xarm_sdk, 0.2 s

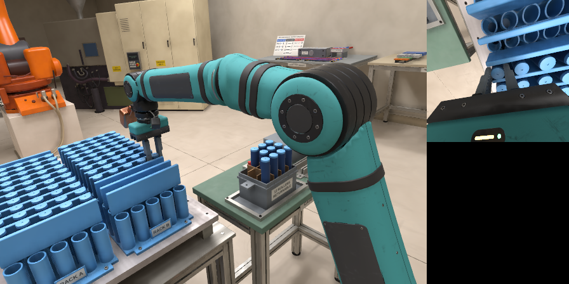R 766 -284 161, 0 0 -100, 39 92 0, 26. Camera 211 358 536, 43 -82 -38, -90 -44 -8
arm.set_servo_cartesian([766.1, -284.4, 160.6, -180.0, -0.3, 156.8])
arm.set_gripper_position(197)

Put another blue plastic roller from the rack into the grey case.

arm.set_servo_cartesian([766.3, -285.1, 179.9, -180.0, -0.1, 156.8])
arm.set_gripper_position(0)
